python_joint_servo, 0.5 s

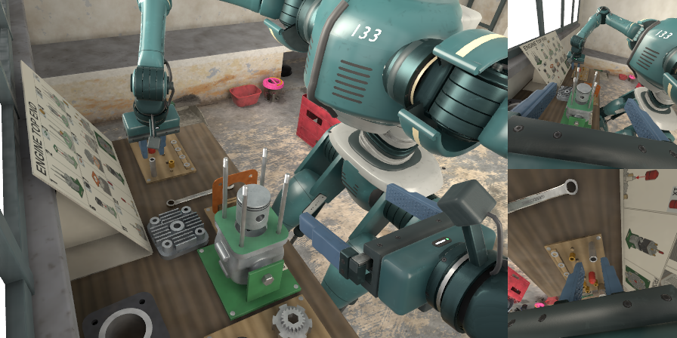R joints 102 38 -125 110 -95 77 -20, 414 -228 815, 0 -29 -96, 100 1 -1, 28. L joints 105 101 -101 111 -17 82 -82, 311 305 1073, 0 -96 -26, -100 0 0, 110. Torso joints 339. Base. Camera 563 511 1366, -39 -67 -63, -89 45 6
right.servo_j([1.788, 0.662, -2.176, 1.917, -1.665, 1.345, -0.343])
right.gripper.move(0.028)
left.servo_j([1.840, 1.760, -1.756, 1.930, -0.303, 1.428, -1.439])
left.gripper.move(0.110)
torso.move(0.339)
base.move(0.000, 0.000, 0.000)

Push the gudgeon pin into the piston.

right.servo_j([1.722, 0.664, -2.204, 1.881, -1.727, 1.295, -0.345])
